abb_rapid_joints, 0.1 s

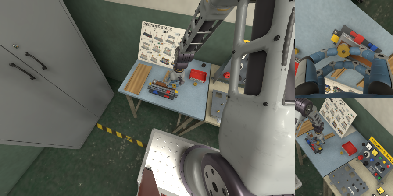R joints -21 44 117 -1 20 -99, 650 172 917, 0 0 -100, -50 87 0, 23, tips 18 -20 131, 18 19 131, -18 6 126, -18 -6 126. Torso joints 548. Camera 187 210 1502, 46 15 -88, 31 -95 0
MoveAbsJ [-20.8,43.6,116.6,-0.6,19.7,-98.7], vmax, fine, tool0;
g_MoveTo 22.8;
Set_thumb [17.9,-19.7,130.8];
Set_index [18.4,19.1,130.8];
Set_middle [-18.4,5.9,126.0];
Set_ring [-18.4,-6.2,126.5];
Set_torso [548.2];

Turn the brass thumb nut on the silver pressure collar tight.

MoveAbsJ [-19.6,43.5,116.9,0.7,19.5,-72.1], vmax, fine, tool0;
g_MoveTo 7.9;
Set_thumb [18.1,-9.5,125.9];
Set_index [18.4,2.3,123.0];
Set_middle [-18.4,1.7,123.9];
Set_ring [-18.4,-1.7,124.2];
